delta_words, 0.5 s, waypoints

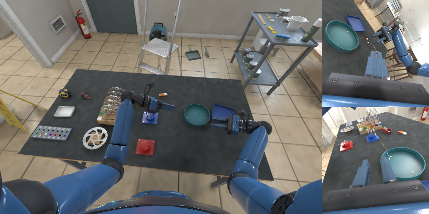R 292 687 396, -89 31 32, 34 0 94, 30. L 59 588 423, 94 34 -3, 20 -63 -75, 2. Base. Camera 1611, 0 81 59, 100 0 0

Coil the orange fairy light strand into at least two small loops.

R left 1 near 1 tipaway 0 L right 1 up 1 near 1 tipaway 0 close 2 B500500500
